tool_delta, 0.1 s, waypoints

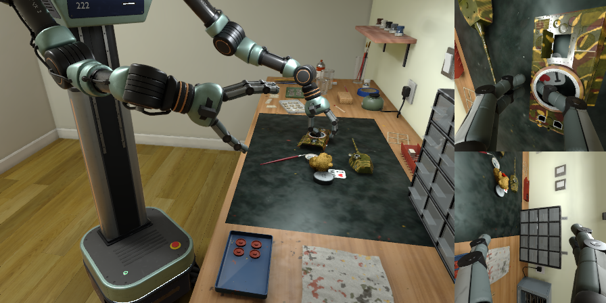R 56 245 640, 90 37 23, 38 -92 -2, 126, tips 0 -75 145, 12 74 147, -12 74 147. L 361 485 1088, 36 89 -27, -81 45 38, 16, tips 0 17 145, 12 -16 146, -12 -16 146. Camera 510, -1 45 89, 100 2 0

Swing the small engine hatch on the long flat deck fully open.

R500499499500500500500t500501500i500500500m500500500 L500500500499500500503t500502500i500500500m500500500
